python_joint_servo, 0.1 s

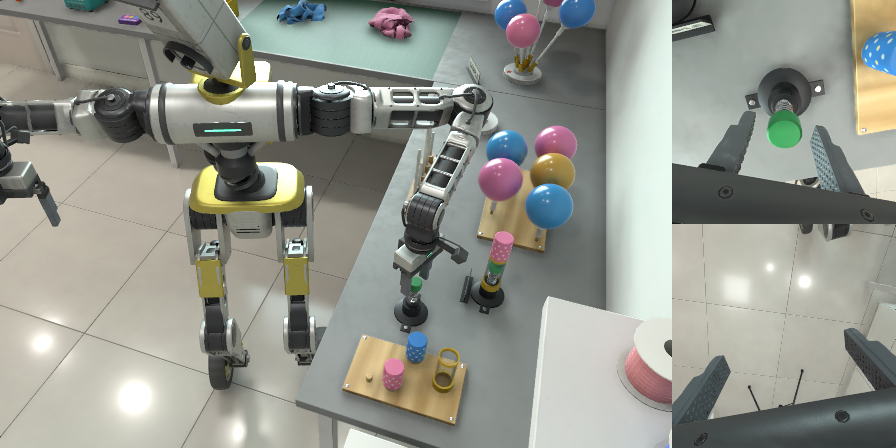R joints 71 90 -41 125 -72 114 -141, 283 -370 318, 0 0 -100, 0 100 0, 110. L joints 100 96 -116 126 -101 78 74, 288 395 110, 0 0 -100, 69 -72 0, 54. Torso joints 421. Base. Camera 1044 206 1030, -72 2 -70, 3 100 -1
right.servo_j([1.242, 1.566, -0.724, 2.184, -1.255, 1.989, -2.457])
right.gripper.move(0.110)
left.servo_j([1.745, 1.681, -2.024, 2.191, -1.754, 1.358, 1.296])
left.gripper.move(0.054)
torso.move(0.421)
base.move(0.000, 0.000, 0.000)

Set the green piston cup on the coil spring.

left.servo_j([1.744, 1.680, -2.025, 2.192, -1.754, 1.356, 1.299])
